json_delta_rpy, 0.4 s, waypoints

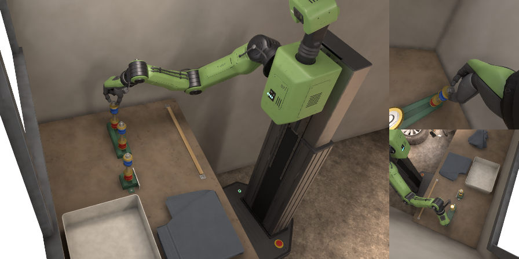R 558 -435 984, 1 -1 -100, 53 -85 1, 11, tips 13 29 125, 19 64 126, 7 45 70, -10 42 62. Base. Camera 972 683 2109, -41 -55 -73, -86 50 11

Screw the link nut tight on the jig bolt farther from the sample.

{"arm": {"position": {"x": -0.2, "y": -0.1, "z": -0.1}, "grip": 0.00, "thumb": {"thumb_x": -4.0, "thumb_y": 14.5, "thumb_z": -1.0}, "index": {"index_x": 4.7, "index_y": -14.3, "index_z": -2.1}, "middle": {"middle_x": 0.0, "middle_y": -0.1, "middle_z": 0.0}, "ring": {"ring_x": 0.0, "ring_y": 0.0, "ring_z": -0.8}}}
